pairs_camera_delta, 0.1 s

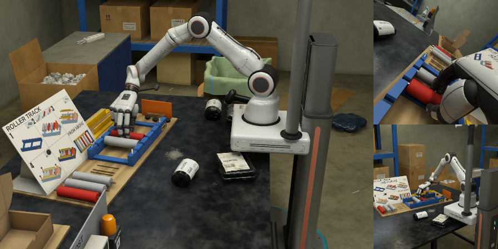R -268 41 2083, -3 98 22, -29 20 -94, 33, tips 22 41 176, 33 95 178, 9 95 178, -14 60 80, -31 59 72. Base. Camera 977, 0 -91 -42

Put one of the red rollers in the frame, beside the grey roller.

position x=+0 y=+1 z=+1 rotation rx=+0.1 ry=+0.2 rz=+0.1 grip=-15 thumb thumb_x=+1 thumb_y=+6 thumb_z=-2 index index_x=+0 index_y=-3 index_z=-1 middle middle_x=+0 middle_y=-3 middle_z=-1 ring ring_x=+0 ring_y=+0 ring_z=+0 little little_x=+1 little_y=+0 little_z=+0 | base forward=+0 left=+0 turn_left=+0.0
